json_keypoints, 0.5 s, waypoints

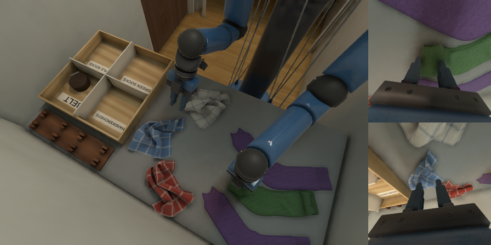R 389 -295 146, 40 -9 -91, 23 97 0, 30. L 547 0 41, 5 13 -99, 38 92 14, 39. Base. Camera 660 -139 731, -33 -17 -93, -36 93 -4
{"right": {"points": [341.6, -284.5, 255.6, 383.5, -319.6, 145.8, 394.7, -270.8, 145.9]}, "left": {"points": [540.2, -15.7, 159.7, 557.8, 27.3, 45.1, 535.4, -27.1, 36.7]}, "base": [0.0, 0.0, 0.000]}

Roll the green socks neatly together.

{"left": {"points": [538.4, -19.6, 141.1, 556.4, 25.0, 27.2, 534.0, -29.3, 17.9]}}
